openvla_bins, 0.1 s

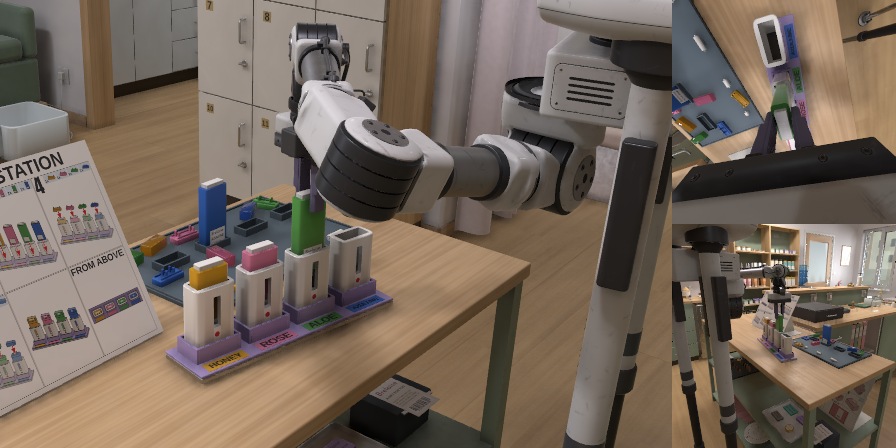R -38 -34 1366, -5 92 39, 68 32 -66, 21. Base. Camera 702, 5 -92 -39

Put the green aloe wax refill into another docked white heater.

127 138 132 128 128 128 0 128 128 128
